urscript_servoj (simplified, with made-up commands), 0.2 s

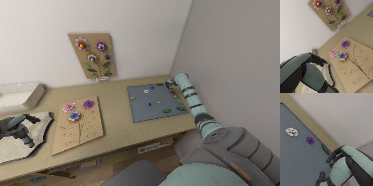R joints 18 44 20 83 60 -86 30, 495 -558 88, 0 1 -100, 94 -34 0, 17, tips 14 19 90, 14 60 92, 5 37 62. L joints 42 47 -16 136 105 -149 115, 419 205 253, 0 0 -100, -100 0 0, 81, tips 13 10 103, 18 -89 104, 3 -90 105. Torso joints 276. Base. Head -30 40. Camera 114 -43 607, 60 -38 -70, -50 -87 5
right: servoj([0.3140, 0.7642, 0.3414, 1.4433, 1.0385, -1.5026, 0.5291])
right: rq_move(201)
right: set_thumb([0.014, 0.019, 0.090])
right: set_index([0.014, 0.060, 0.092])
right: set_middle([0.005, 0.037, 0.062])
left: servoj([0.7386, 0.8239, -0.2779, 2.3811, 1.8388, -2.5954, 2.0155])
left: rq_move(0)
left: set_thumb([0.013, 0.010, 0.103])
left: set_index([0.018, -0.089, 0.104])
left: set_middle([0.003, -0.090, 0.105])
set_torso([0.276])
set_base([0.000, 0.000, 0.0000])
set_head([-0.5224, 0.6990])

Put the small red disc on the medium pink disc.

right: servoj([0.3440, 0.8150, 0.3666, 1.2537, 1.0622, -1.3845, 0.3545])
right: set_index([0.014, 0.060, 0.091])
set_base([0.000, 0.000, -0.0002])
